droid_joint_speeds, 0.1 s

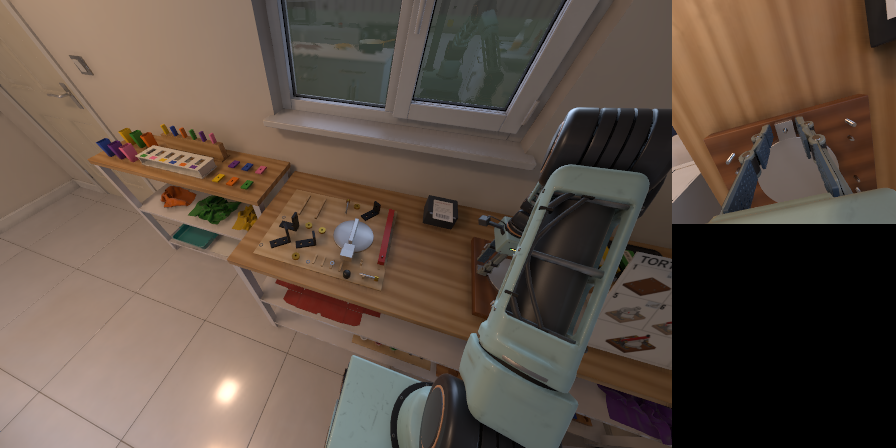R joints 7 47 -17 94 21 42 57, 538 -177 73, 2 2 -100, 100 -4 2, 42. Torso joints 396. Base. Camera -6 161 730, 62 22 -75, 33 -94 0

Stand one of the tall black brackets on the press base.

[-0.21, -0.33, 0.08, 0.24, -0.19, 0.06, -0.25, 0.70, -0.001, 0.000, 0.000, 0.00]
